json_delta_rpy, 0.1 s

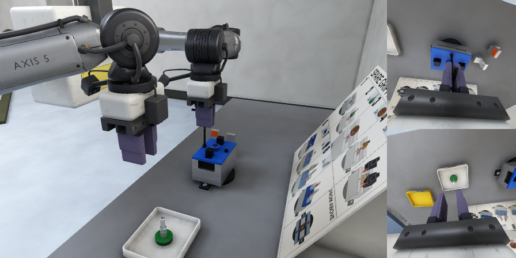R 463 -367 185, 0 0 -100, -1 100 0, 22. L 477 -116 145, 0 0 -100, 0 100 0, 5. Base. Camera 701 -684 390, -38 83 -40, 91 41 -2

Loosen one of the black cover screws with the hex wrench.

{"left": {"position": {"x": -0.1, "y": 0.6, "z": 0.1}, "rotation": {"roll": 0.1, "pitch": -0.1, "yaw": 11.9}, "grip": 0.00}}
